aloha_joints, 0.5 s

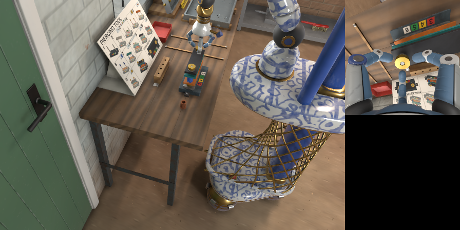R joints -1 27 -22 126 21 30 -79, 404 -109 902, 0 1 -100, 74 67 1, 46, tips 0 -31 132, 27 16 132, -27 15 132. Torso joints 574. Base. Camera 231 1048 1745, 15 -64 -75, -96 -29 5
[-0.020, 0.475, -0.383, 2.208, 0.370, 0.522, -1.382, 0.32, 0.000, -0.031, 0.132, 0.027, 0.016, 0.132, -0.027, 0.015, 0.132, 0.574, 0.000, 0.000, 0.000]

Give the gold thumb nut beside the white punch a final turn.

[-0.012, 0.492, -0.369, 2.214, 0.380, 0.492, -1.393, 0.31, 0.000, -0.030, 0.132, 0.025, 0.015, 0.132, -0.025, 0.014, 0.132, 0.574, 0.000, 0.000, 0.000]
